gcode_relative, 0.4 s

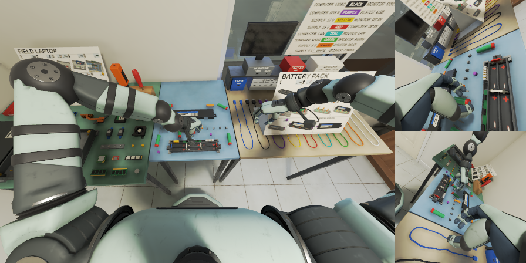R 446 -270 164, -1 1 -100, 35 94 0, 24, tips 12 21 105, 20 58 105, 5 57 105, -8 34 55. L 452 10 64, -1 0 -100, -77 64 1, 27, tips 13 -19 104, 20 -59 105, 6 -59 105, -9 -34 56. Base. Head 0 58. Camera 124 -1 607, 53 0 -85, 0 -100 0

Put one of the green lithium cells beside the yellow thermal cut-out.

T1 G91 G1 X-0.1 Y-0.4 Z-0.1 A0.0 B0.0 C0.0 S24.4
T2 G91 G1 X13.9 Y51.4 Z0.5 A-0.6 B-0.4 C-30.0 S27.2
